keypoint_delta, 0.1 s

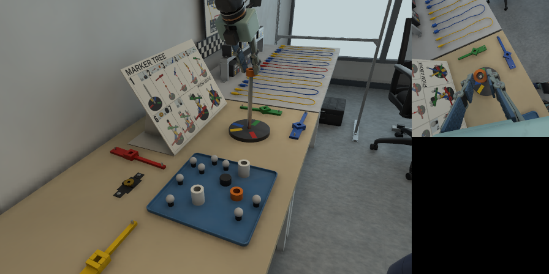R 121 254 834, 29 86 41, 82 0 -58, 31. Base. Camera 491, -3 51 86, 100 5 0

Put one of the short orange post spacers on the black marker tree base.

R500527500509501493491501506 B500500500
